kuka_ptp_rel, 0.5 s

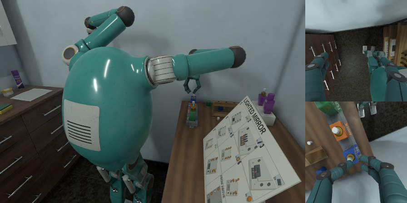R joints 85 76 -73 108 93 -82 -29, 450 -279 131, 0 -1 -100, 18 98 -1, 17, tips 0 -17 144, 12 17 147, -12 17 146. L joints 153 -9 115 132 -126 -82 7, 282 330 318, 0 0 -100, 0 -100 0, 126, tips 0 75 145, 12 -74 147, -12 -74 147. Torso joints 468. Base. Camera -564 -470 559, 81 38 -45, 42 -91 -3

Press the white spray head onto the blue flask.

R: PTP_REL {A1 -0.13, A2 -0.11, A3 -0.01, A4 -0.07, A5 -0.23, A6 0.17, A7 0.03}
R: GRIP(19.3)
R: SET_thumb({thumb_x 0.0, thumb_y -2.6, thumb_z 2.4})
L: PTP_REL {A1 0.13, A2 -0.03, A3 -0.10, A4 -0.06, A5 -0.08, A6 -0.10, A7 0.06}
